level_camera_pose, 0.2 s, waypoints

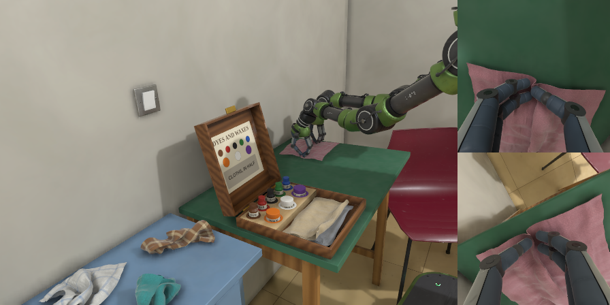R 413 560 1597, 1 100 -3, 52 -3 -85, 6, tips 0 -11 145, 12 12 146, -12 13 147. L 300 562 1425, 3 100 -2, -86 4 52, 0, tips 0 4 141, 12 -14 145, -12 -9 144. Base. Camera 1357, -3 34 94, 100 10 0
R603640649501600497552497415006t500500500i500500500m500500500 L575640606503600498414504552000t500500500i500500500m500500500 B500500500

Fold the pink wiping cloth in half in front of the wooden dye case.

R603641649502600497552496415001t500503501i500496500m500495500 L575642606503600498415504552000t500490494i500514495m500510496
